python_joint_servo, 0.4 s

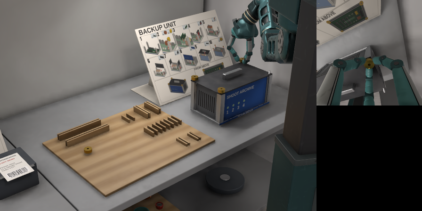R joints 15 61 55 40 -104 116, 658 -80 143, 0 0 -100, -44 -90 0, 20, tips 0 -18 150, 16 9 150, -15 9 151. Torso joints 587. Base. Camera -926 557 816, 87 -17 -46, -19 -98 -1
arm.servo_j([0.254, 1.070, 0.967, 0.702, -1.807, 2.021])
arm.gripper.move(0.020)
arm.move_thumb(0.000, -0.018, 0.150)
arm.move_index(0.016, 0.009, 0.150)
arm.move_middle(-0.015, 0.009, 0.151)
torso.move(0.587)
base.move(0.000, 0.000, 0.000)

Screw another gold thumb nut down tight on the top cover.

arm.servo_j([0.175, 0.908, 1.334, 0.225, -1.582, 2.859])
arm.gripper.move(0.006)
arm.move_thumb(0.000, -0.019, 0.150)
arm.move_index(0.015, 0.009, 0.151)
arm.move_middle(-0.015, 0.009, 0.152)
